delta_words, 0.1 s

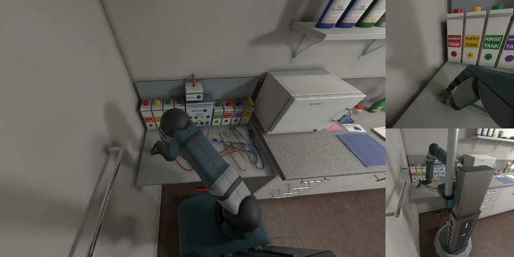R -280 793 476, -67 74 0, -4 -4 100, 3, tips 17 34 124, 16 60 125, 7 45 63. Base. Head -10 49. Camera 1661, 0 76 65, 100 0 0

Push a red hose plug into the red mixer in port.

R left 1 down 5 near 12 tipnear 1 ccw 1 close 3t501513496i502486495m500500499 B500500500 E499500
